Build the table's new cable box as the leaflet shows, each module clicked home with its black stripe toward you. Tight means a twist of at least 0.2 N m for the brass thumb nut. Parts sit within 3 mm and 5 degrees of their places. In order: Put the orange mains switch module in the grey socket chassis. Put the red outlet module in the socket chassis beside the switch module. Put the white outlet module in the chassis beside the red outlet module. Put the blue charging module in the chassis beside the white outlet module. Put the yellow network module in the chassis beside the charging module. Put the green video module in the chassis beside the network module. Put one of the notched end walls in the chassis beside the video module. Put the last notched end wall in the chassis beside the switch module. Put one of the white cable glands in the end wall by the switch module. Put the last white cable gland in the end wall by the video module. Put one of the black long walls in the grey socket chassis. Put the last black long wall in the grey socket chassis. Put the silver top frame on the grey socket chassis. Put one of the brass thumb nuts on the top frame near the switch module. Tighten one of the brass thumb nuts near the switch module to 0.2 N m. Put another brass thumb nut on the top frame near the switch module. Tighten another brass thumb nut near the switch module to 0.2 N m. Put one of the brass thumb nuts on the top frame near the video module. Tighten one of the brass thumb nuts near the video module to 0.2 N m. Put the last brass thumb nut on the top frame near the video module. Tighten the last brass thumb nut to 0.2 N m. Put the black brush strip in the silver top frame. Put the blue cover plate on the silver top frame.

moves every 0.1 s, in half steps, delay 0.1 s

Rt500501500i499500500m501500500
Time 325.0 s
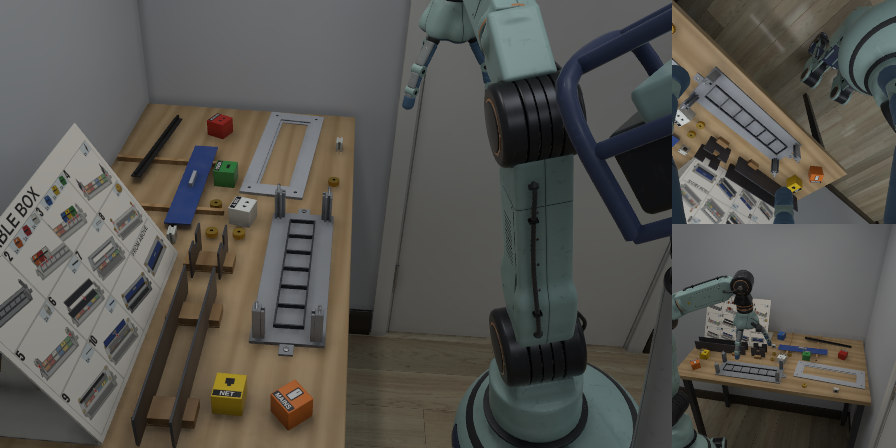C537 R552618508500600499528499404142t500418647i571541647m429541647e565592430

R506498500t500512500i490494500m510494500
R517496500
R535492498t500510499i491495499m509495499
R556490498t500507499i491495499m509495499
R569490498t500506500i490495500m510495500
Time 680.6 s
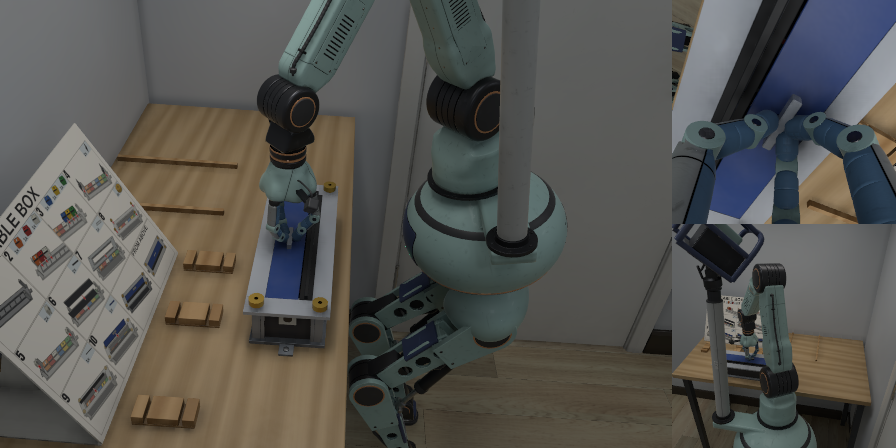C537 R490683489502600500400502504005t500486647i507506645m495506646e534556527

Rt500495500i504502500m496502500
Rt500491499i509504501m489505500
Rt500493500i510504502m488505501
Rt500497500m491503501
hold
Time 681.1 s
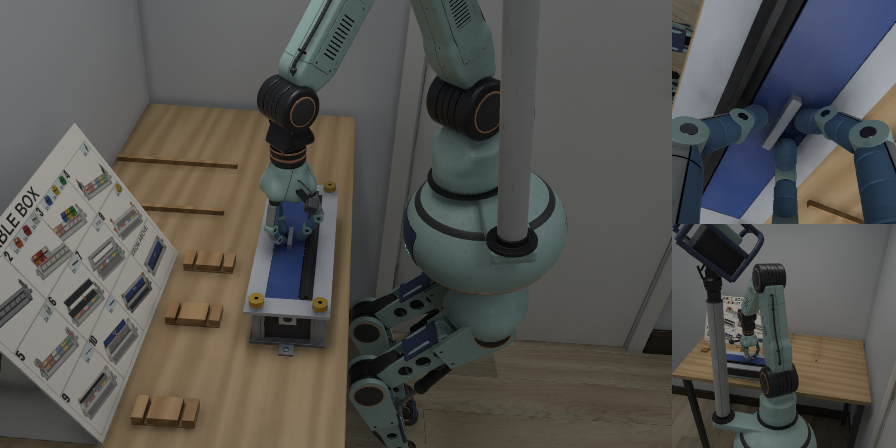C537 R490683489502600500400502504026t500477647i517510646m483511646e534556527

Rt500501500
R500498500
R500490500i501500500m499500500
R503478503502502501500
R517464513
R530454522
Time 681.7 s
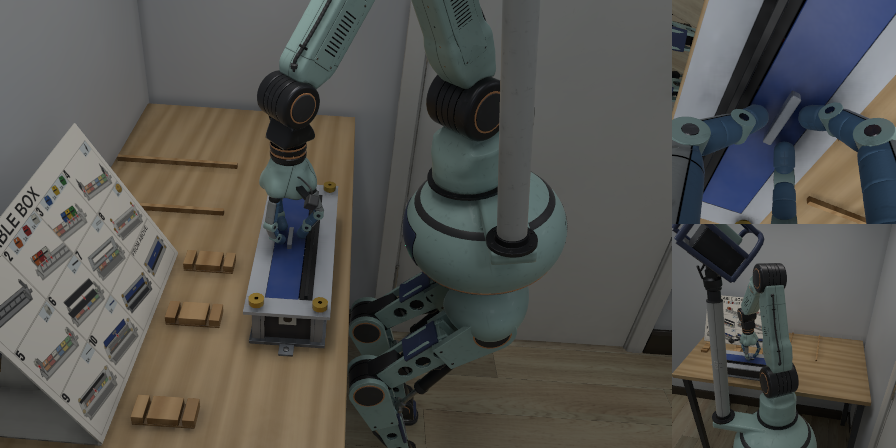C537 R491680489502600501400502504028t500478647i519511646m481511647e538554530

R547442535
R559434542
R559436542
R550446536
R535462526
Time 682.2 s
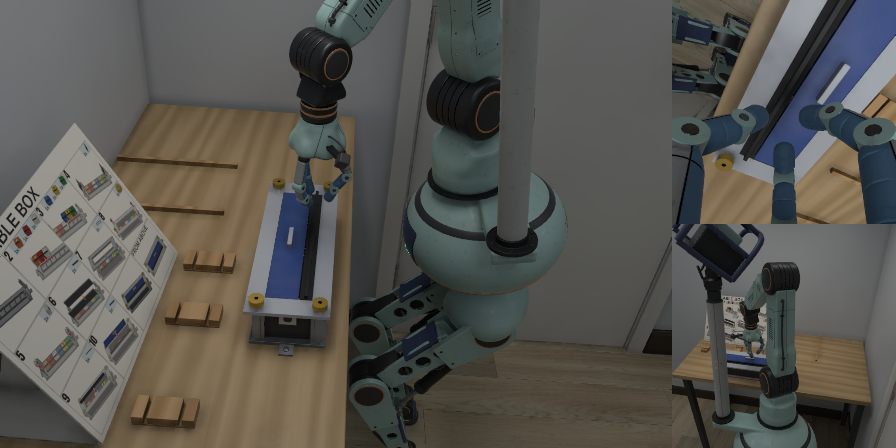C537 R503665498501600500400501505028t500478647i519511646m481511647e555548542

R520476516
R508490507
hold
R500500500
hold
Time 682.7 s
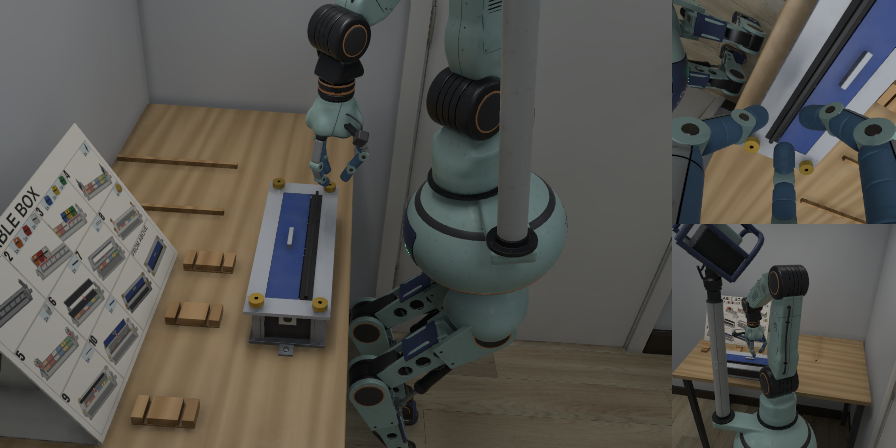C537 R508659502502600501400502505028t500478647i519511646m481511647e563548548

hold
hold
hold
hold
hold
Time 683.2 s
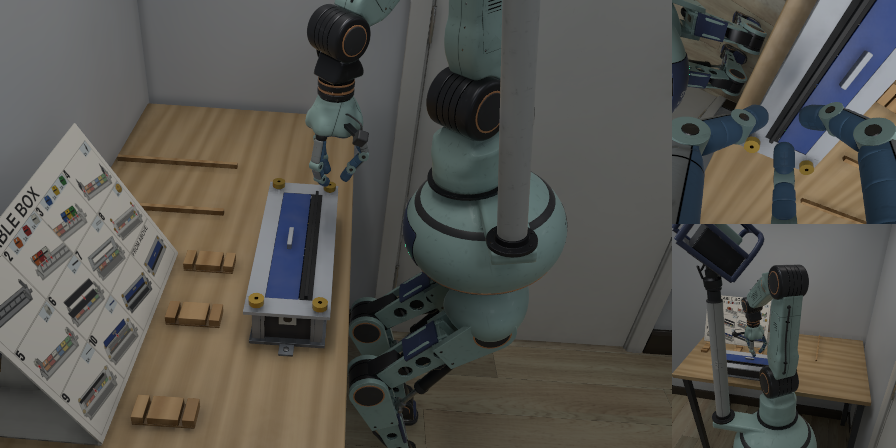C537 R508659502502600501400502505028t500478647i519511646m481511647e563548548

hold
hold
hold
hold
hold
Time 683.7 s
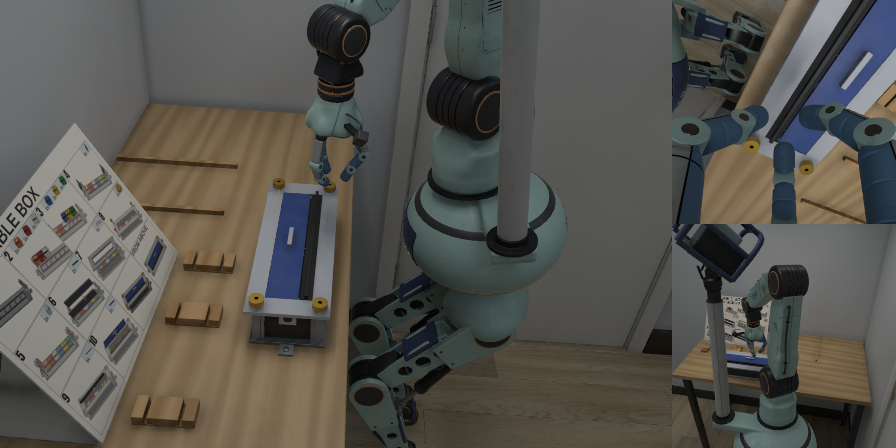C537 R508659502502600501400502505028t500478647i519511646m481511647e563548548

done
